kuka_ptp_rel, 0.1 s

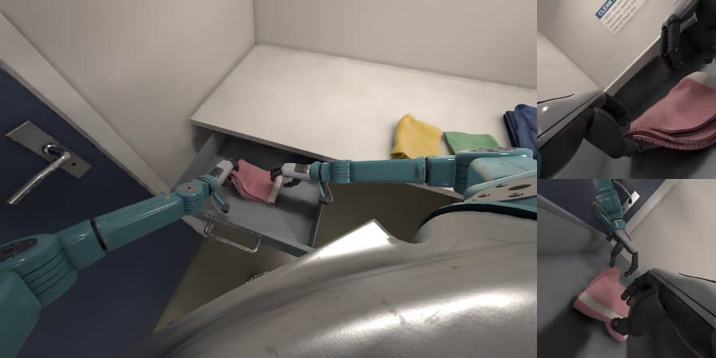R joints 28 63 -64 104 9 1 41, 438 -214 744, 30 29 -91, 64 65 42, 36, tips 15 21 124, 21 72 125, 4 72 125. L joints 65 17 -101 79 -14 -24 87, 536 -63 746, 30 -30 -91, -64 64 -42, 37, tips 15 -21 124, 21 -72 125, 4 -72 125. Torso joints 275. Base. Head -25 58. Camera 143 -29 1315, 48 -22 -85, -42 -91 0

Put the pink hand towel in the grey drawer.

R: PTP_REL {A1 0.32, A2 1.49, A3 0.05, A4 1.80, A5 0.46, A6 -0.53, A7 0.38}
R: GRIP(36.2)
L: PTP_REL {A1 1.28, A2 1.02, A3 -0.46, A4 2.43, A5 1.56, A6 -1.15, A7 -0.65}
L: GRIP(36.3)
